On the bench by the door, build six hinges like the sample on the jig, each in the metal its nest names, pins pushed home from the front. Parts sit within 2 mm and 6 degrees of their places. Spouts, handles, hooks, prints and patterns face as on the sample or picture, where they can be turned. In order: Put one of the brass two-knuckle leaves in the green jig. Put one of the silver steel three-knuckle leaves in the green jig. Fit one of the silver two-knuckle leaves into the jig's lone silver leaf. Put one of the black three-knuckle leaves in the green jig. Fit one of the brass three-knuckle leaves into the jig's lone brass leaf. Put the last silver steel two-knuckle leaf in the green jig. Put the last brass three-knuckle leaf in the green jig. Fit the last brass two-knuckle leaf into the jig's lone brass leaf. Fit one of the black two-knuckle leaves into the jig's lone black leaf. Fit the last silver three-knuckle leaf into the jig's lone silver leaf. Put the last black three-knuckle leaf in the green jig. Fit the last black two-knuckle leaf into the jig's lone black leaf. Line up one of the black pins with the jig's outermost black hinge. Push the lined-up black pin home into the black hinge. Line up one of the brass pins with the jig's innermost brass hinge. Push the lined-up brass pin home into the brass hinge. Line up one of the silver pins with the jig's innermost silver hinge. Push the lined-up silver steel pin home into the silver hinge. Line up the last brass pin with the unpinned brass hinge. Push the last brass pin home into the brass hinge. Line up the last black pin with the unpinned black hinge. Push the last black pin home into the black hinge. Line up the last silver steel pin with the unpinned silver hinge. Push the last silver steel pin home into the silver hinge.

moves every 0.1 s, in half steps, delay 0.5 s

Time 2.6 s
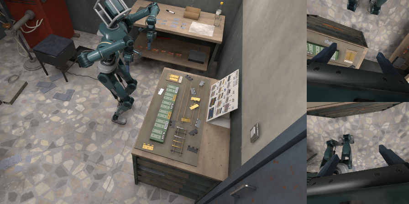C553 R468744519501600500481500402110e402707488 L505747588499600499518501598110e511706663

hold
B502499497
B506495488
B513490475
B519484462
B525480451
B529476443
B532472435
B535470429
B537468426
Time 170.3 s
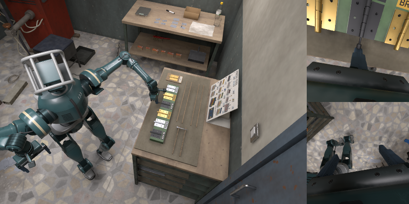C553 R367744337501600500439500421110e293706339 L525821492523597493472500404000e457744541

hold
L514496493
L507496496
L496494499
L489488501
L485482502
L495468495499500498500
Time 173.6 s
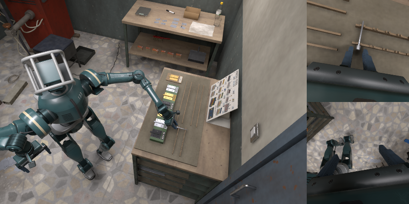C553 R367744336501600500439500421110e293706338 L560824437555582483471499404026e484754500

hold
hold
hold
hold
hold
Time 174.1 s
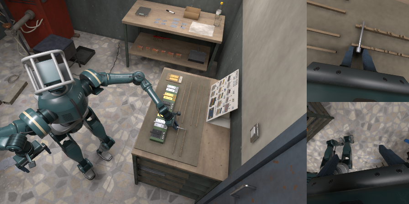C553 R367744337501600500439500421110e293706338 L561825436555582483471499404026e484754499

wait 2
L499488502
L497476505
L491454525
L484438545
L474448576
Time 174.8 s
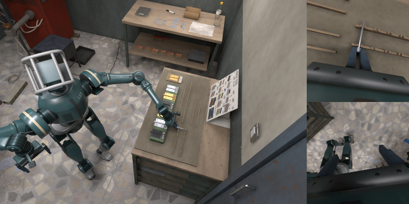C553 R367744337501600500439500421110e293706338 L561825436555582483471499404010e484755499

L463470600
L460488614
L459496615
L459500615
L459502615
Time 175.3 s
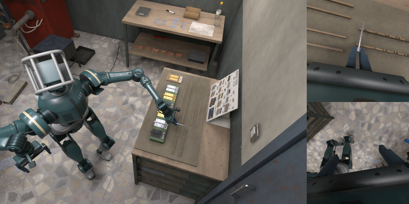C553 R367744336501600500439500421110e294706338 L559814444556581483471500404010e480749511

L459502615
L457500615499500502500
Re500500500 L457500615e422490554
L459500615e419494547
L459500615e421490539
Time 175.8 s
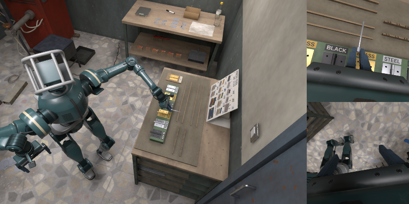C553 R367744337501600500439500421110e294706338 L548811475556581483471500404010e463745536

L459500615e425488532
L459502615e431494525
L460506614e435498520
L463518602e446506515
L470526583502502501500e464514509
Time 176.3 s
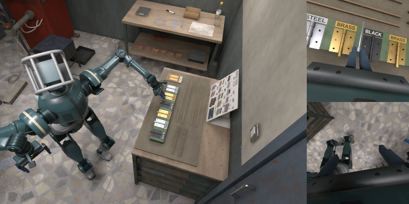C553 R367744337501600500439500421110e293706339 L537811506555581483471499404010e441742550

L481520555
L490508529
L495502511
hold
L500500500
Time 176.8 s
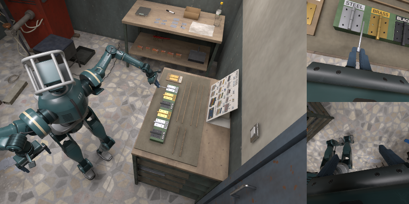C553 R367744337501600500439500421110e294706339 L526814536556581483472500404010e425742555

hold
hold
hold
hold
hold
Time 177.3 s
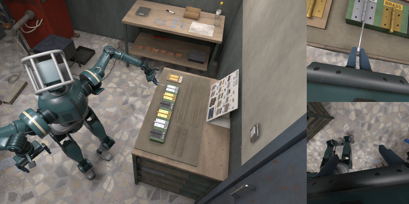C553 R367744337501600500439500421110e293706338 L524815542555582484471500404010e424743556

L501498498
hold
L500500500
hold
L499504502500498500500
L499510502500494500500
L502516501500494500500
L502516501
L504512501
L507506498
